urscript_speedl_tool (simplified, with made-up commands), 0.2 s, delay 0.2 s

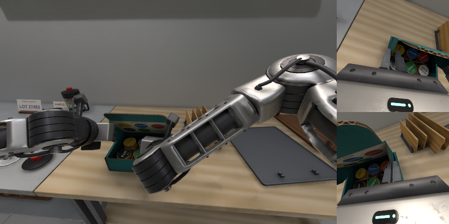R -5 294 326, 9 48 87, 99 4 -13, 2. L -200 278 338, 3 67 74, 100 -3 -2, 14. Base. Camera 416, 0 49 87, 100 0 0

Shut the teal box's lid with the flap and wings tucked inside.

right: speedl(in_tool([0.000, 0.000, 0.000, 0.00, 0.00, 0.00]), a=5)
right: rq_move(248)
left: speedl(in_tool([0.071, -0.047, -0.097, -0.23, -0.02, 0.54]), a=5)
left: rq_move(199)
set_base([0.000, 0.000, 0.00])
